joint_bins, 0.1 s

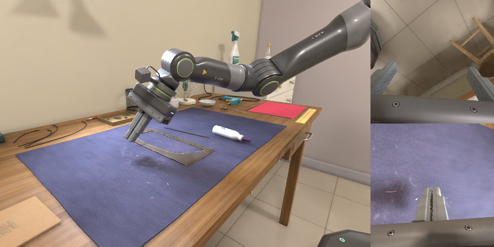R joints 36 44 59 -152 68 -32, 671 -595 58, 49 -28 -82, 23 -87 43, 2. L joints 48 -14 75 12 -111 81, 598 -27 84, 5 -31 -95, 81 -54 22, 110. Torso joints 632. Camera 912 -157 245, -66 -68 -30, -72 69 1

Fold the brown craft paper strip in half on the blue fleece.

137 124 108 124 115 122 1 128 128 128 128 128 128 255 128
